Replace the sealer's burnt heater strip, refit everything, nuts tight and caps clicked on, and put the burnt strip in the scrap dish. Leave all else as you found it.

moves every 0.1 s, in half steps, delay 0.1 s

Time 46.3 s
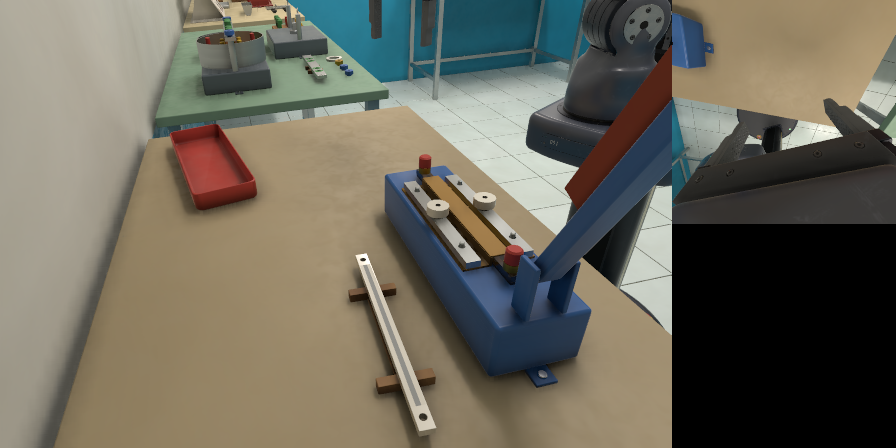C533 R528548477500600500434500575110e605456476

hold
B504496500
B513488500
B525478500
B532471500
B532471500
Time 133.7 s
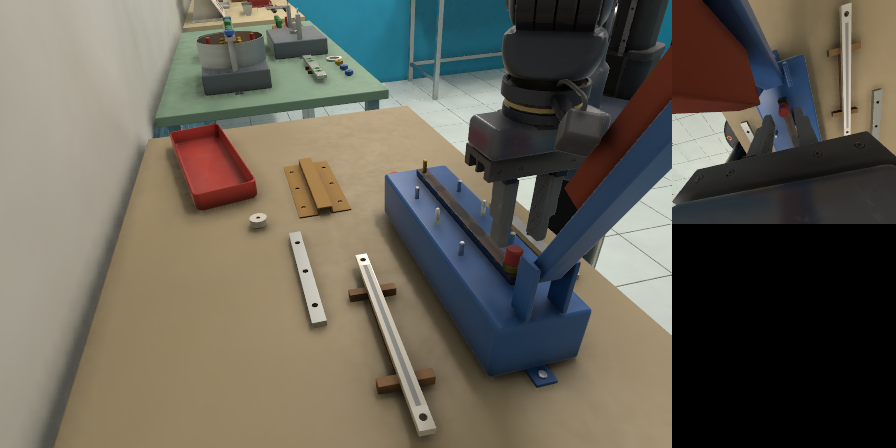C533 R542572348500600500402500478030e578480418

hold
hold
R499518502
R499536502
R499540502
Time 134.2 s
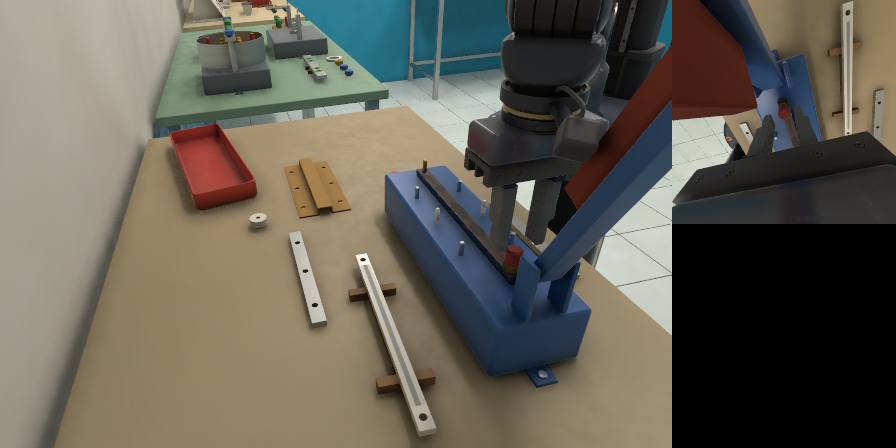C533 R542575348500600500402500478030e577481417

R499534504
R501518504
R501504503
hold
hold
R499498502500500500470
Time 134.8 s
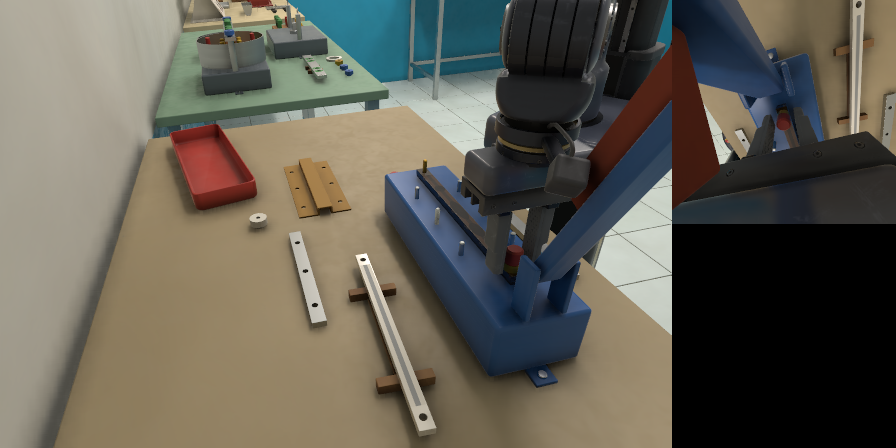C533 R542580348500600500402500478030e576483416

hold
hold
hold
hold
hold
R499480504
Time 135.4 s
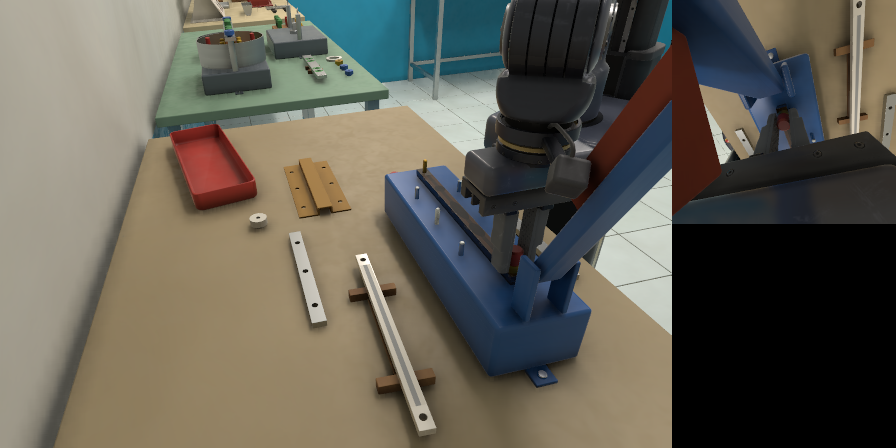C533 R542580348500600500402500478017e576483416

R499446504
R482428521
R448458556
R426490577
R420498582
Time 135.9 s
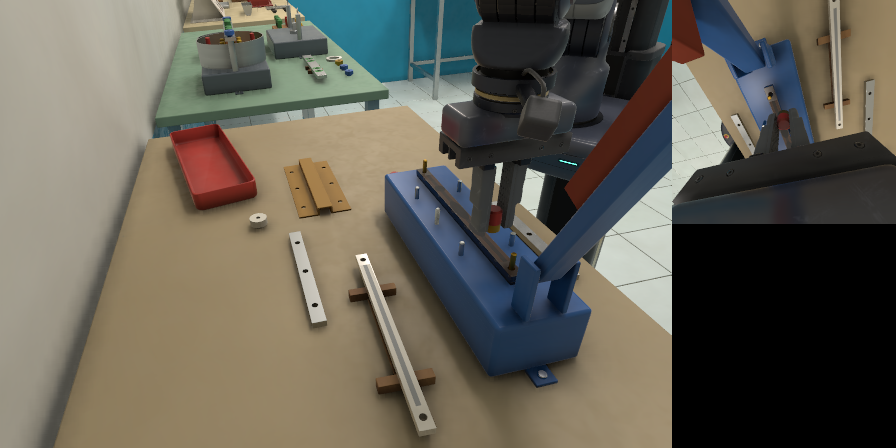C533 R530570361501600500402500478017e574477424

R425498579
R426498577
R426498576
R426502577
R431518573
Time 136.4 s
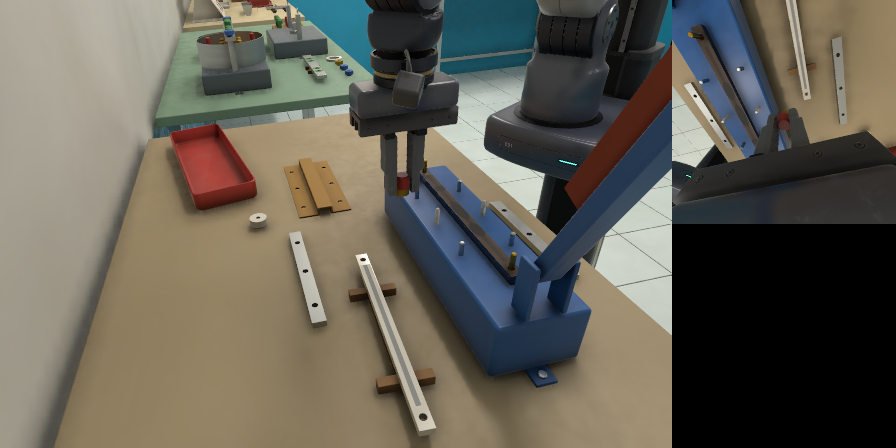C533 R512571380501600500402500478017e565475434

R435540568
R449566552
R470586532
R488594515
R498588506
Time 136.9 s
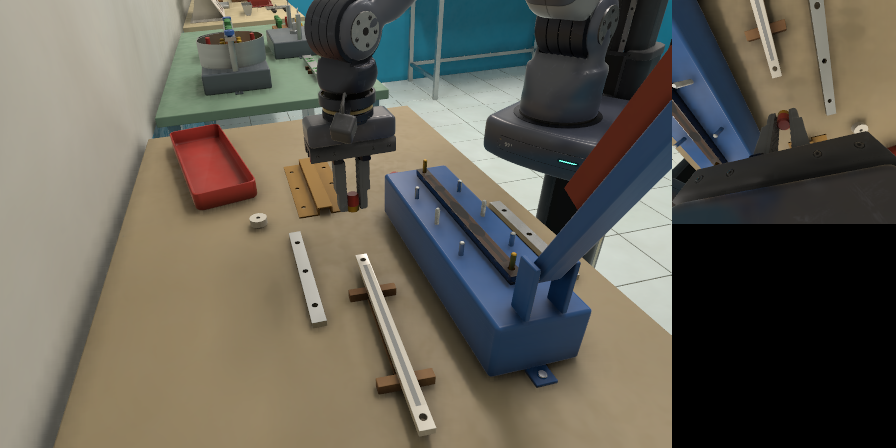C533 R501590391501600500402501478017e555482434

R499566502
R501542503
R501522503
hold
hold
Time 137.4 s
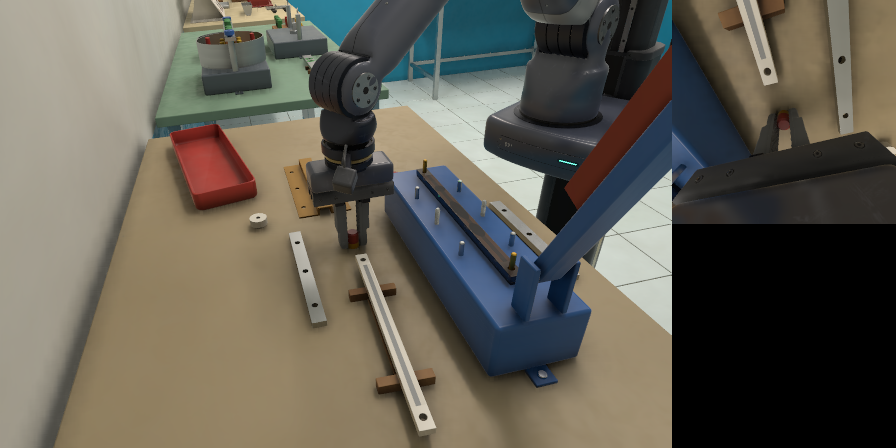C533 R500601392500600500402500478017e551487432

R502502501500500500511
hold
hold
hold
R501490503
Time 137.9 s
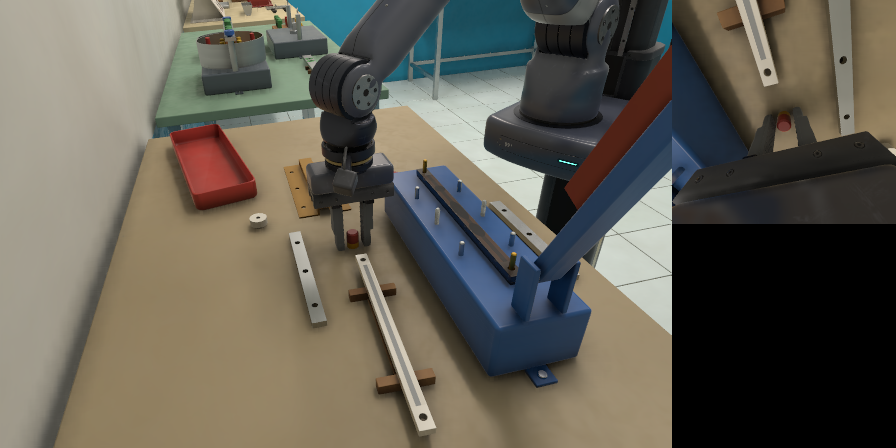C533 R500601391500600500402500478028e551488431

R499460502
R502428501
R504406499
R512398496
R533406486
